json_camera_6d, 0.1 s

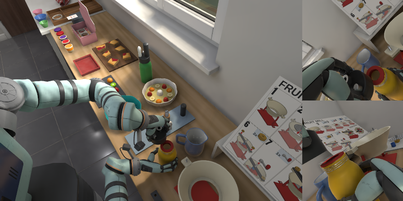R 62 204 740, 67 -42 62, 74 48 -48, 61, tips 13 4 104, 18 77 105, 3 78 105. L 23 118 676, 7 64 76, -83 46 -31, 52, tips 13 -7 105, 17 -72 106, 3 -72 105. Base. Camera 1594, -7 -65 -76
{"right": {"position": [0.062, 0.204, 0.740], "rotation": [0.094, -0.774, -0.626, 0.738, 0.476, -0.478], "gripper": 0.061, "thumb": [0.013, 0.004, 0.104], "index": [0.018, 0.077, 0.105], "middle": [0.003, 0.078, 0.105]}, "left": {"position": [0.023, 0.118, 0.676], "rotation": [0.551, 0.615, -0.564, -0.832, 0.460, -0.311], "gripper": 0.052, "thumb": [0.013, -0.007, 0.105], "index": [0.017, -0.072, 0.106], "middle": [0.003, -0.072, 0.105]}, "base": [0.000, 0.000, 0.000]}

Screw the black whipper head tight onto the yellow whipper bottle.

{"right": {"position": [0.062, 0.205, 0.740], "rotation": [0.094, -0.773, -0.627, 0.739, 0.476, -0.477], "gripper": 0.046, "thumb": [0.015, 0.046, 0.094], "index": [0.016, 0.048, 0.102], "middle": [0.003, 0.061, 0.103]}, "left": {"position": [0.050, 0.134, 0.662], "rotation": [0.600, 0.580, -0.551, -0.797, 0.496, -0.345], "gripper": 0.038, "thumb": [0.013, -0.036, 0.100], "index": [0.017, -0.054, 0.104], "middle": [0.003, -0.061, 0.103]}, "base": [0.000, 0.000, 0.000]}
